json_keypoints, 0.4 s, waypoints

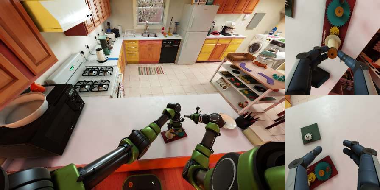R 547 -449 1071, 56 -10 -82, -21 -98 -2, 54, tips 0 -36 146, 12 35 147, -12 35 147. L 447 -262 1041, 1 1 -100, -95 -32 -1, 20, tips 0 20 146, 12 -18 146, -12 -18 146. Base. Camera 129 6 1808, 69 -5 -72, -6 -100 1
{"right": {"points": [479.4, -436.3, 1168.9, 554.8, -413.0, 1071.4, 539.1, -484.9, 1069.8], "thumb": [0.0, -35.8, 145.6], "index": [11.5, 34.9, 146.7], "middle": [-11.5, 34.9, 146.7]}, "left": {"points": [445.3, -263.1, 1160.9, 427.4, -269.0, 1040.7, 465.6, -256.0, 1041.1], "thumb": [0.0, 19.7, 145.9], "index": [11.5, -17.6, 146.1], "middle": [-11.5, -17.9, 146.5]}, "base": [0.0, 0.0, 0.000]}

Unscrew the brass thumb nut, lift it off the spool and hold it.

{"right": {"points": [479.9, -436.4, 1168.8, 555.3, -412.6, 1071.1, 539.3, -485.5, 1069.5], "thumb": [0.0, -36.1, 145.6], "index": [11.5, 35.3, 147.0], "middle": [-11.5, 35.3, 147.0]}, "left": {"points": [446.4, -263.2, 1161.5, 444.0, -272.5, 1041.4, 449.3, -252.9, 1041.5], "thumb": [0.0, 2.2, 137.9], "index": [11.5, -7.4, 141.9], "middle": [-11.5, -6.2, 141.5]}, "base": [0.0, -0.1, 0.000]}
